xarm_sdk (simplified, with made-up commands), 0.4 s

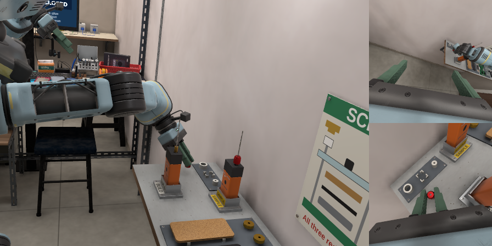R 682 -96 45, 47 -45 -76, -68 -73 1, 18. L 375 358 315, 66 -38 -65, -18 -92 35, 110. Base. Camera 170 -1001 552, 44 83 -34, 90 -43 12
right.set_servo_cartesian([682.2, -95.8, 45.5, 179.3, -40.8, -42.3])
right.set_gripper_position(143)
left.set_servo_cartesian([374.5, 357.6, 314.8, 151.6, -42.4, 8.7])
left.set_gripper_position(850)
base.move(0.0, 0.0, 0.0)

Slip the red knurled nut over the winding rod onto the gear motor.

right.set_servo_cartesian([660.9, -115.1, 133.9, 179.5, -40.9, -36.2])
right.set_gripper_position(82)
left.set_servo_cartesian([374.2, 357.3, 315.0, 151.6, -42.4, 8.6])
base.move(0.0, -0.1, 0.0)
